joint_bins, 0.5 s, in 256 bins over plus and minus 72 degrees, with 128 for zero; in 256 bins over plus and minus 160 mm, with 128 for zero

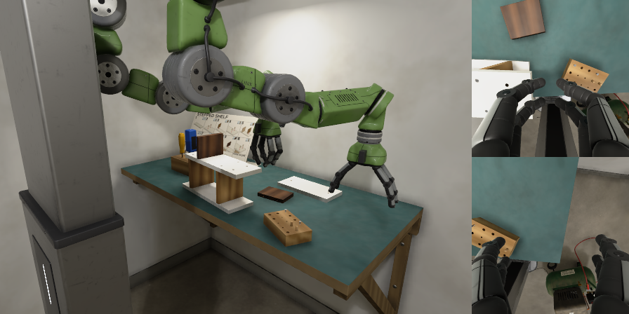R joints 16 -4 67 29 37 -112 103, 527 -321 173, 1 0 -100, 14 -99 0, 126, tips 18 -79 144, 18 79 144, -18 79 143, -18 -79 144. L joints -25 -1 58 44 135 127 -115, 501 5 203, 0 0 -100, -8 -100 0, 16, tips 18 16 147, 18 -16 147, -18 -16 147, -18 16 147. Torso joints 833. Base. Camera -261 -629 503, 67 69 -28, 72 -70 0

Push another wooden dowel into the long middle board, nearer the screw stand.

127 127 129 128 128 128 129 255 128 128 128 128 128 128 128 128 128 128 128 128 109 138 104 130 140 108 172 33 128 128 128 128 128 128 128 128 128 128 128 128 128 128 127 128
